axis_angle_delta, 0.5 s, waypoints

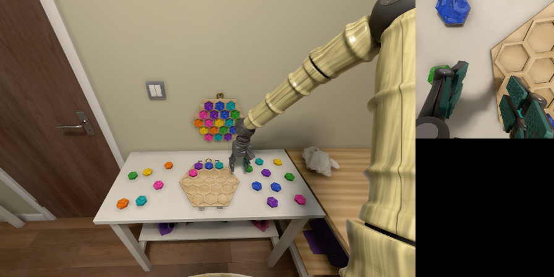R 654 -301 70, 1 0 -100, 10 99 0, 57. Base. Head -13 36. Camera 135 -20 660, 79 -18 -59, -22 -97 0

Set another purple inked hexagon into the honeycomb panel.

position: -3.0 -14.6 -1.1; rotation: -0.11 0.05 0.99 3.4
base: 0.0 0.0 0.0
